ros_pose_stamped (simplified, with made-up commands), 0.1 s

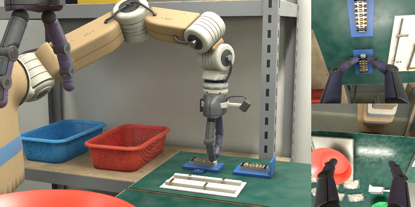R 380 -153 275, 0 0 -100, 0 100 0, 126, tips 0 -74 146, 0 74 147. L 455 455 40, 0 0 -100, -3 -100 0, 20, tips 0 18 146, 0 -18 147. Base. Camera 742 -669 355, -36 92 -16, 93 36 -1
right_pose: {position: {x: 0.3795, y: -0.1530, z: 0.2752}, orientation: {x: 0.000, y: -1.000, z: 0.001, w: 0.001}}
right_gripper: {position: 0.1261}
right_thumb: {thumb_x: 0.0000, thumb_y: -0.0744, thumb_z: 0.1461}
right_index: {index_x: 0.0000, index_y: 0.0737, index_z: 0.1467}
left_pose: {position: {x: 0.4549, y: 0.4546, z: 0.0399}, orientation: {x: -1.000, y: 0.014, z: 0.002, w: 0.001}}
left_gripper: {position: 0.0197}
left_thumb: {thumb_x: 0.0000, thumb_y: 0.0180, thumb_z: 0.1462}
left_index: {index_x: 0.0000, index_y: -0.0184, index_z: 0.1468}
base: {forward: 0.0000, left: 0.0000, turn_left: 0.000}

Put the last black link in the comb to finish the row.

right_pose: {position: {x: 0.3794, y: -0.1528, z: 0.2752}, orientation: {x: 0.000, y: -1.000, z: 0.001, w: 0.001}}
left_pose: {position: {x: 0.4546, y: 0.4545, z: 0.0380}, orientation: {x: -1.000, y: 0.014, z: 0.001, w: 0.002}}
left_gripper: {position: 0.0047}
left_thumb: {thumb_x: 0.0000, thumb_y: 0.0131, thumb_z: 0.1451}
left_index: {index_x: 0.0000, index_y: -0.0108, index_z: 0.1447}
